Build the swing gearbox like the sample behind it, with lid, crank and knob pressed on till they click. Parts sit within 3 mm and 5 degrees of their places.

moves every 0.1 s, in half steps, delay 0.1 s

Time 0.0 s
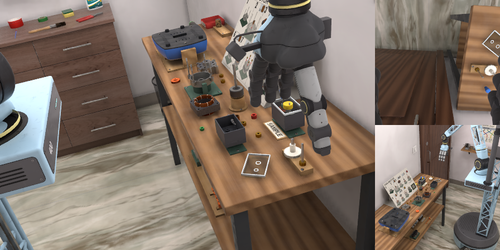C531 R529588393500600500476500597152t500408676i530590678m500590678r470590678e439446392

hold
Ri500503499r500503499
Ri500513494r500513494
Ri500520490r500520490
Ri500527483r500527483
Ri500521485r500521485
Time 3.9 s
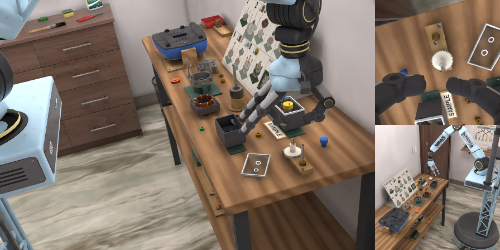C531 R543629448499600500400499504024t500474658i530625657m500521660r470625657e479475401

R502518510500488500500t500501500i500501500m500499500r500501500
R502512504500492500500t500501499i500500501m500498499r500500501
R499508502t500501500i500500499m500502501r500500499
R500506500501498498500m500502501
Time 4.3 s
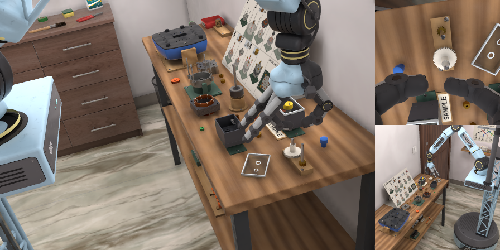C531 R544633450500600500400500494019t500476658i530625657m500518659r470625657e482479401

Ri500501499r500501499
hold
hold
R483516504
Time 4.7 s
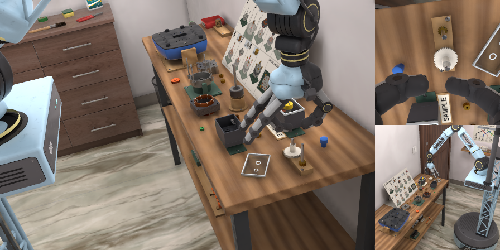C531 R544634451500600500400500493020t500477658i530625657m500520660r470625656e483479401

R472532508499500502500
R474542509
R485542506
R490540502
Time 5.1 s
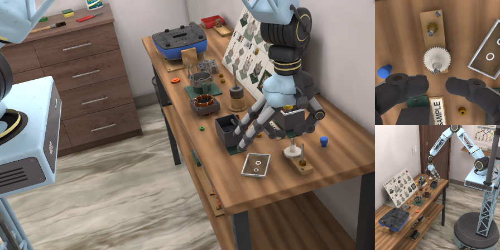C531 R539641452500600500400500493020t500477658i530625657m500520660r470625657e484481404

R496532502
R500520500
R501512498
hold
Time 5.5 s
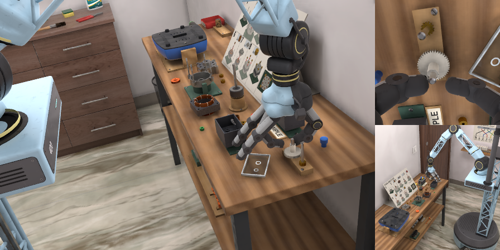C531 R538647452499600500400499493020t500477658i530625657m500520660r470625657e487485406

hold
hold
Rt500504500m500496500
Rt500505500m500495500
Rt500505500m500495500
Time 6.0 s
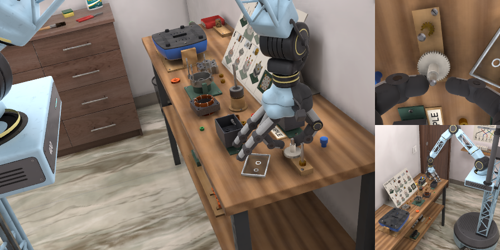C531 R539647452500600500400500493019t500478658i530625657m500520660r470625657e487485406

Rt500504500m500495500
Rt500503500m500495500
Rt500503500m500495500
Rt500504500m500495500
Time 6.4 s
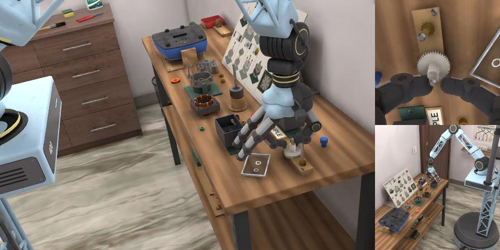C531 R538647452500600500400500493007t500483658i530625657m500513660r470625657e487485406

Rt500504500m500495500
Rt500505500
Rt500505500
R500492500t500505500
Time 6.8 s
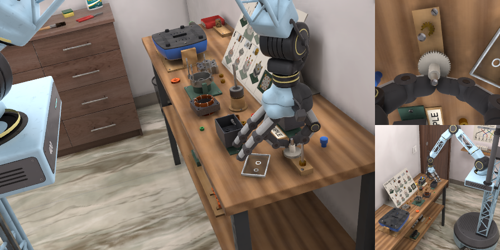C531 R539647452500600500400500493000t500487658i530625657m500508661r470625657e487485406

R500476500t500501499i500498502m500496498r500498502
R497462500t500501498i500494505m500495497r500494505
R493454502t500501498i500493506r500493506
R478452513i500492506r500492506
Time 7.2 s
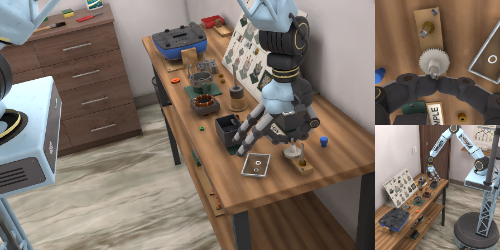C531 R538643452500600500400500493000t500488659i530622659m500508661r470622659e485482405

R454450530i500493505m500496498r500493505
R434452544i500494505m500497498r500494505
R424458551t500501499i500496503r500496503
R417464553i500497502r500497502
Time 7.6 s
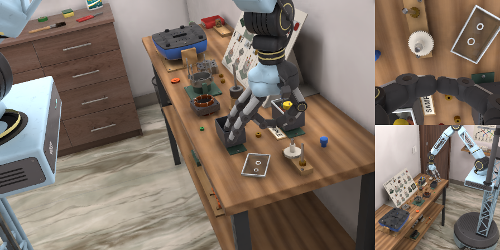C531 R530633458500600500400500493000t500488658i530614665m500507660r470614665e478473407

R414468553
R418472551
R428478546
R444486536
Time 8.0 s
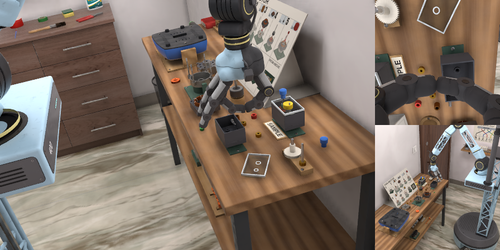C531 R513626469500600500400500494000t500488658i530611668m500507660r470611668e468464415

R461494525t500501499
R477502515m500498499
R488506508
R495506503
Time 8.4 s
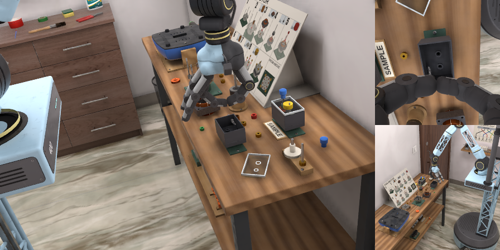C531 R504624474500600499400500493000t500487658i530611668m500507660r470611668e464461419

hold
Rt500501499
R500500500
hold
R507496495t500500499i500501499m500500499r500501499
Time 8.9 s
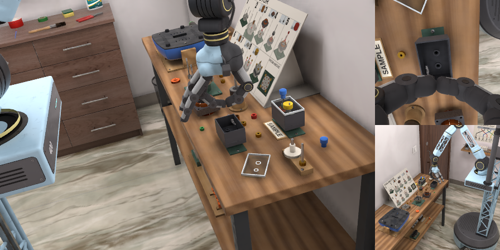C531 R503625475500600500400500493000t500487658i530611668m500507660r470611668e465462419

R521490484t500495500i500506496m500506500r500506496
R543490468t500490501i500512491m500512500r500512491
R563498453t500490500i500512491m500513500r500512491
R577506445t500493500
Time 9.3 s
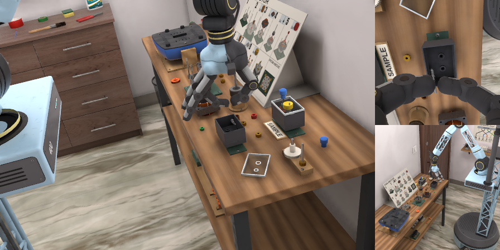C531 R507623472500600500400500493006t500483658i530617663m500513660r470617663e465462416

R584510440
R585514438t500499500
R585518438e531532466
R579522443m500499500
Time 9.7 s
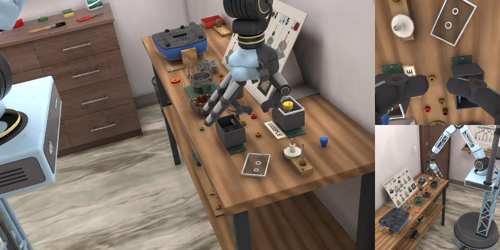C531 R524625460499600500400499493022t500477657i530625657m500521660r470625657e472468407

R565526453t500501500
R548526464500498497500
R529524477
R515518489
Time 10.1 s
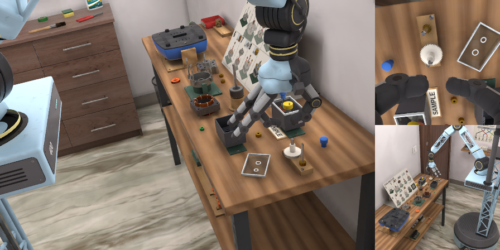C531 R537630450499600500400499493021t500477657i530625657m500521660r470625657e479475401

R507514495
R503508500
hold
hold
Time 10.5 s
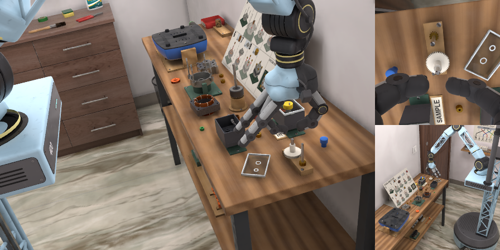C531 R540634448500600500400500492020t500477657i530625657m500521660r470625657e481477401

hold
R500514500
R500528500500502500500
R500534500
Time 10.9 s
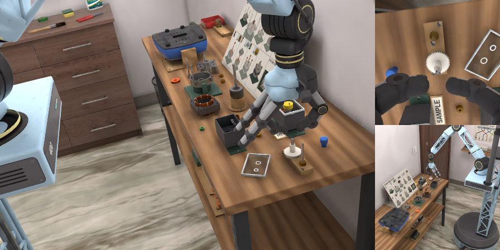C531 R540634448500600500400500492020t500477657i530625657m500521660r470625657e481478401

R500532500
R498526499
R500520500
R500512500
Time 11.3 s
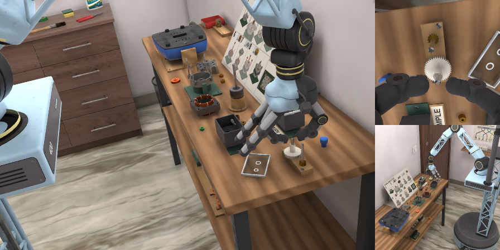C531 R540641448500600500400500493020t500477657i530625657m500521660r470625657e484482402

R500508500
hold
hold
hold
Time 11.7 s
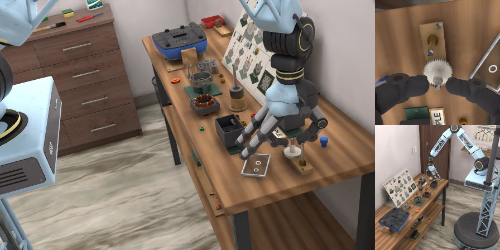C531 R540643448500600500400500493020t500477657i530625657m500521660r470625657e485483403

Rt500501500m500499500
Rt500504500m500495500
hold
Rt500504500m500495500
Rt500503500m500495500
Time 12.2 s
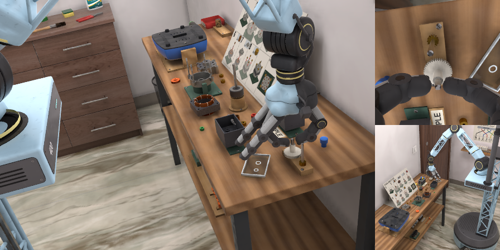C531 R540643448500600500400500493013t500480657i530625657m500516660r470625657e485483403

Rt500503500m500495500
Rt500503500m500495500
Rt500504500m500500501
Rt500500499m500497498
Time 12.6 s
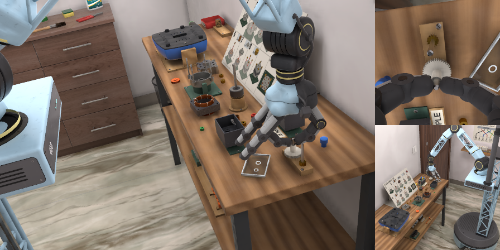C531 R540643448500600500400500493007t500483658i530625657m500513661r470625657e485483403

Rt500501498i500497503m500494496r500497503
R500498500t500503497i500492507m500491494r500492507
R500482500i500491508m500492496r500491508
R500464500i500491507m500492496r500491507
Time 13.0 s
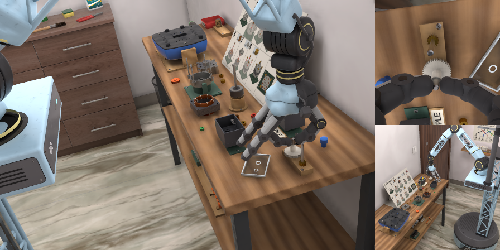C531 R540643448500600500400500493007t500483657i530620661m500513660r470620661e485483403

R496446502i500492506r500492506
R489438507i500493505r500493505
R471428520i500493504r500493504
R448428535
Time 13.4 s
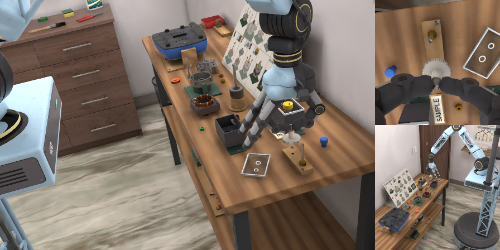C531 R539631449500600500400500493007t500483657i530610669m500513660r470610669e480477401

R426444548i500496503r500496503
R411468556t500504498i500493504m500491495r500493504
R405490561i500495503r500495503
R408502561i500500499r500500499
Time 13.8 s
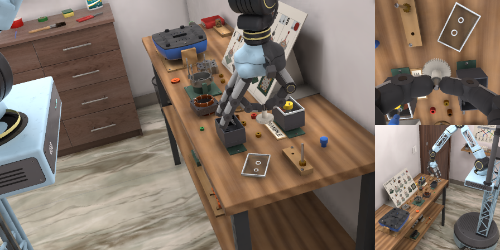C531 R523621459501600500400501493007t500483657i530602674m500513660r470602674e469465406

R414512556i500499500r500499500
R426520548
R449526533i500495502r500495502
R472526518502498501500
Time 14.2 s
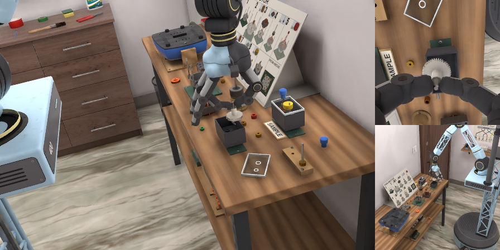C531 R508624469501600499400501493007t500483657i530601673m500513660r470601673e465461416

R488520508i500495502r500495502
R494514501
hold
hold
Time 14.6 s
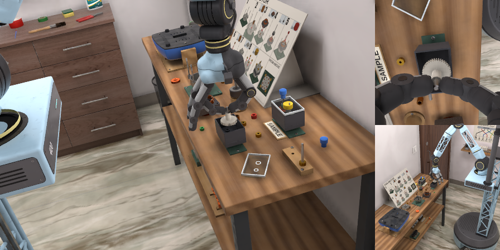C531 R503628472500600500400500493007t500483657i530596676m500513660r470596676e466463419

hold
hold
R502500501
R502504501
R500508500498500499500
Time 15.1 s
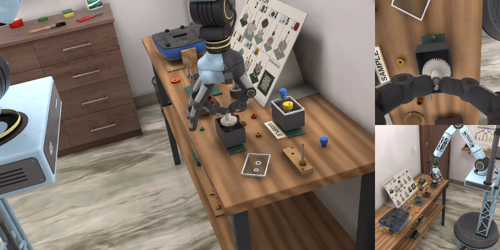C531 R504628472500600500400500493007t500483657i530595676m500513660r470595676e466463419

R500512500
R500512500
R501512498
R501510498
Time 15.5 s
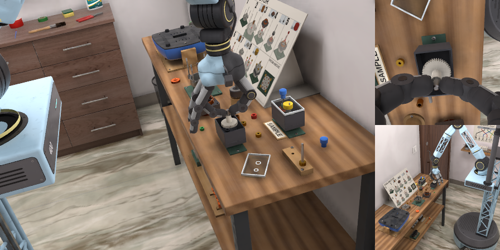C531 R504630472501600499400501493007t500483657i530595676m500513660r470595676e467464421

R500510500
R499510502
R500512500
R500510500
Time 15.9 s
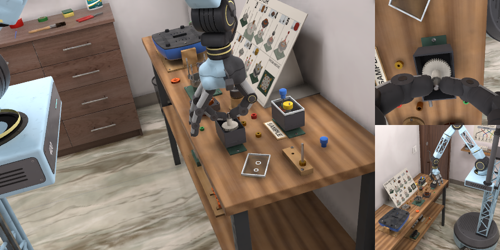C531 R504633472501600499400500493007t500483657i530595676m500513660r470595676e469465422

R500510500
R498510499
R498512499
R500512500
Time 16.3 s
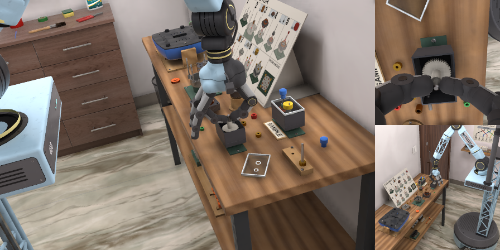C531 R504635472501600499400501493007t500483657i530595676m500513660r470595676e470467423

R500512500
R500510500
hold
hold
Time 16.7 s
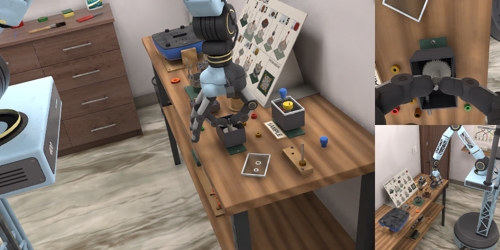C531 R504638472500600499400500493007t500483657i530595676m500513660r470595676e471468424

R500500500
hold
Rt500503499m500493496
Rt500501500m500498499
Rt500499500m500501500
hold
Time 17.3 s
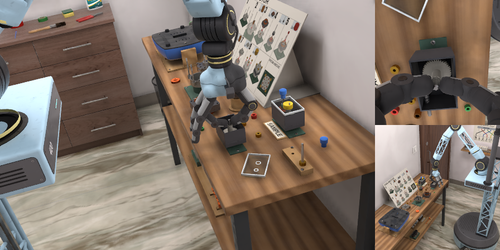C531 R504638472501600499400501493007t500483658i530595676m500513660r470595676e472468424

Rt500498500m500501500
Rm500502500
Rt500497500i500512494m500504500r500512494
Rt500499500i500517491r500517491
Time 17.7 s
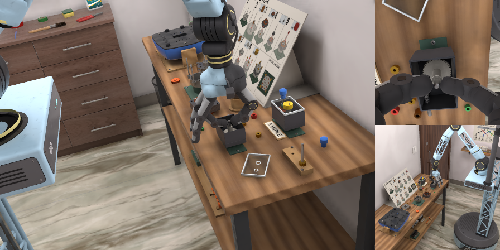C531 R504638472501600499400501493009t500482658i530595676m500514660r470595676e471468424

Ri500517490r500517490
Ri500516489r500516489
R500496500i500513490r500513490
R500478500
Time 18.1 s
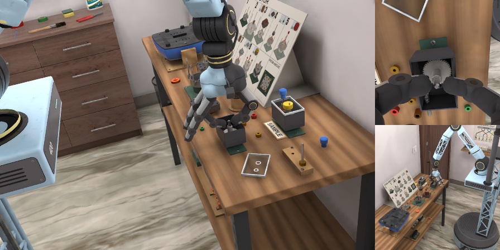C531 R504638472501600499400501493014t500480658i530615665m500517660r470615665e471468424

R504460495500502500500i500505496r500505496
R524450478500504503500
R547454456499508504500
R567470439501510506500
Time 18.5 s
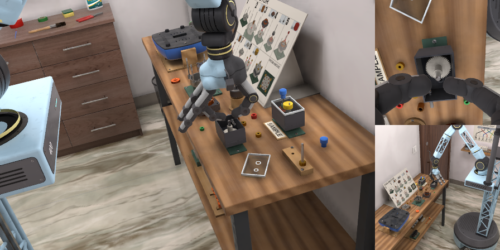C531 R505631471500600499400500494014t500480658i530624657m500517660r470624657e468465419

R575488432502510504500
R579498428502510504500e525522445
R581500427499508504500
R580502429499508504500
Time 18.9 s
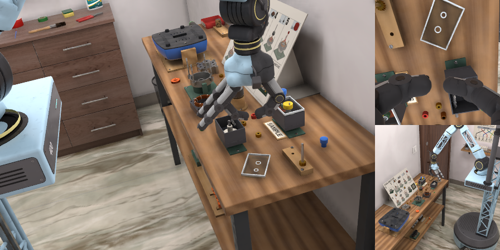C531 R518627459497600500400497500014t500480658i530624657m500517660r470624657e471467406

R577504429500510503500
R569506436500510503500
R559506445500508503500
R544508463
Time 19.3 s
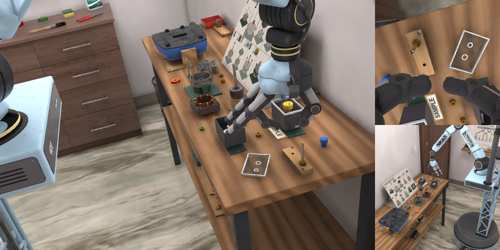C531 R536628442493600501400493507014t500480658i530624657m500517660r470624657e477473396

R529508475500504500500
R513508487
R505508494
hold
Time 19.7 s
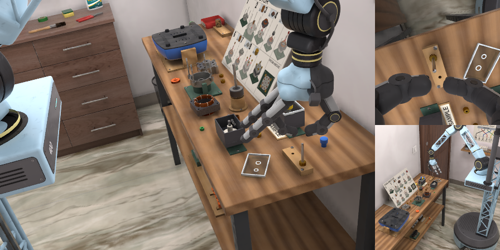C531 R543629437492600501401492510014t500480658i530624657m500517660r470624657e480478392

hold
R500500500
hold
R500502500t500499500m500502499
R500514500t500498500
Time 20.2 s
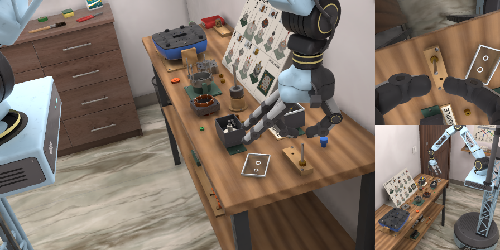C531 R543630436493600501401492510014t500480658i530624657m500517660r470624657e480478392

R502528501m500502500
R502536501
R502532501
R500526500
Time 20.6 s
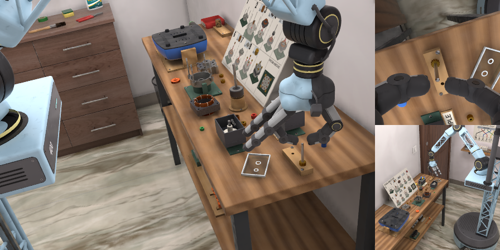C531 R543636436492600501401492510018t500478658i530624657m500519660r470624657e483481393

R498522499
R500514500
R500508500
hold
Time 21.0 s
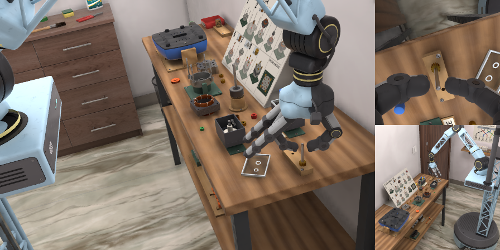C531 R543640436492600501401492510018t500478658i530624657m500519660r470624657e485484393

hold
hold
R498500499
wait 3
Rt500504500m500497500
Rt500506500m500495500
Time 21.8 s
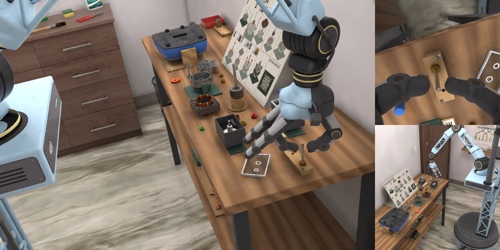C531 R543640436493600501401492510018t500478658i530624657m500519660r470624657e485484393

Rm500495500
Rt500504500m500495500
Rt500503500m500495500
Rt500503500m500495500
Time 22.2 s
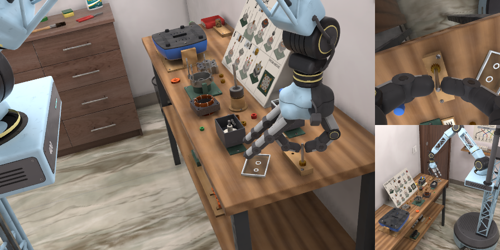C531 R543640436493600501401492510006t500484658i530624657m500513660r470624657e485484393

Rt500504500m500495500
Rt500500499m500498499
Rt500501498i500498502m500496497r500498502
Rt500503497i500493506m500493495r500493506
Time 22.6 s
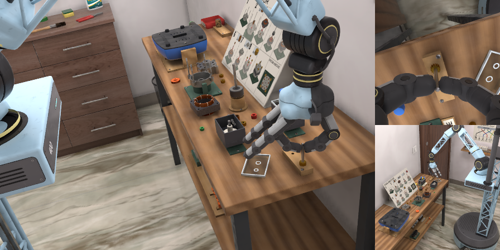C531 R543640436493600501401492510003t500485658i530624657m500511661r470624657e485484393

R500492500i500492507r500492507
R500474500t500505498i500492507m500493497r500492507
R500456500t500504498i500492506r500492506
R499444502i500492506r500492506
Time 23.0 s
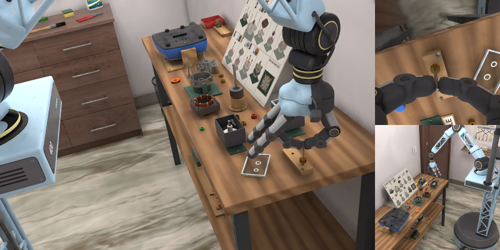C531 R543637436493600501401493510001t500486657i530616665m500510660r470616665e484482393

R492432506500496500500i500493505r500493505
R484416516500494500500
R470412530499494502500
R454418545499494502500
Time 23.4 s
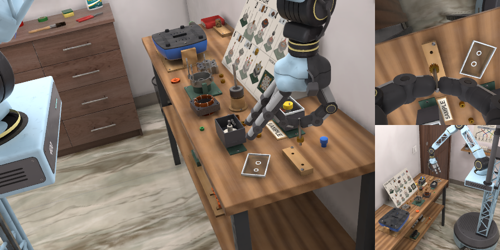C531 R542624438493600501401493508001t500486657i530608670m500510660r470608670e477474392

R444438560499494502500
R432456569500494500500
R427474575502494501500
R426488576502494501500
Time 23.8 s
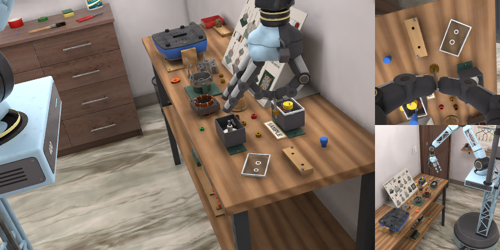C531 R529609451493600500400493503001t500486657i530608670m500510660r470608671e467463397

R427500578502492501500
R425512578500492503500
R427524575500494503500
R431540570500494500500
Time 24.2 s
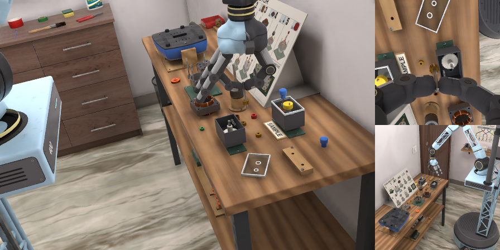C531 R515610465493600500400493499001t500486657i530608671m500510660r470608671e463459406

R444554558500494500500
R461562540502494501500
R479558522502496501500
R489544509
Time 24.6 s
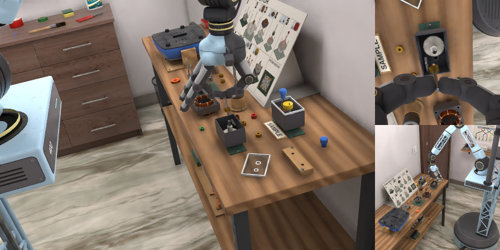C531 R503622478492600499400492494001t500486657i530608671m500510660r470608671e467463416

R495528503500498500500
R499516502
R501508498
hold
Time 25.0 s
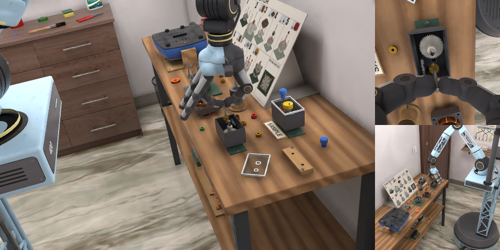C531 R502627479492600499401492493001t500486657i530608671m500510660r470608671e470466419

hold
R498500499
R498504499502500501500
R498508499
R501512498500500503500
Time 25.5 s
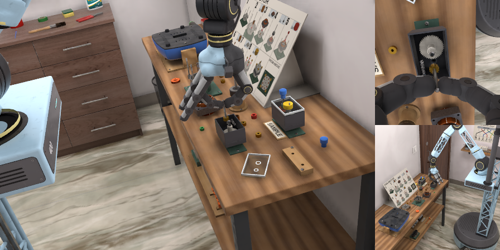C531 R502628479492600500401492493001t500486657i530608671m500510660r470608671e471467418

R500512500
R500510500
R500510500
R500510500
